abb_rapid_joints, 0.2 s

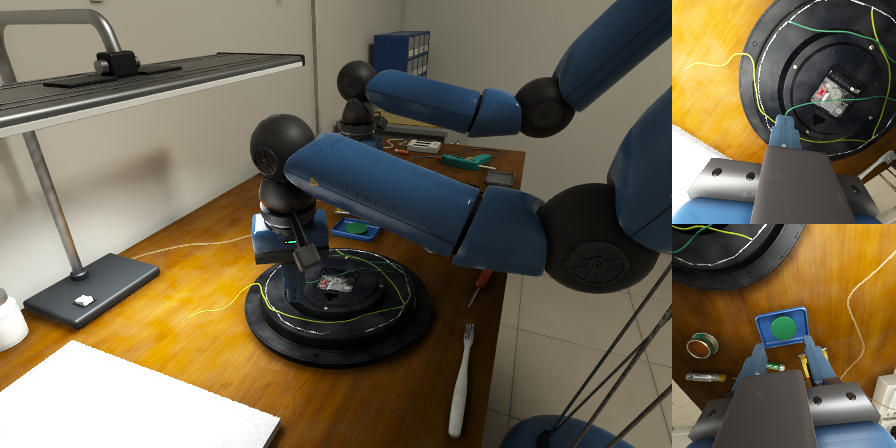R joints -9 31 72 0 -103 -81, 611 -135 88, 0 0 -100, 100 -1 0, 53. L joints -1 21 84 8 -100 -56, 580 181 71, 8 -13 -99, -85 -53 0, 0. Torso joints 656. Camera 319 600 428, 37 -81 -46, -91 -41 -2
T_ROB_R: MoveAbsJ [-8.6,31.0,71.6,0.0,-102.7,-80.9], vmax, fine, tool0;
T_ROB_R: g_MoveTo 53.5;
T_ROB_L: MoveAbsJ [-0.6,21.2,83.8,7.6,-100.3,-55.6], vmax, fine, tool0;
T_ROB_L: g_MoveTo 0.4;
Set_torso [656.0];

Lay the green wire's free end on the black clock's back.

T_ROB_R: MoveAbsJ [-8.6,30.9,72.0,0.0,-102.8,-80.9], vmax, fine, tool0;
T_ROB_L: MoveAbsJ [-4.5,20.6,84.2,9.4,-94.8,-43.3], vmax, fine, tool0;
T_ROB_L: g_MoveTo 0.0;
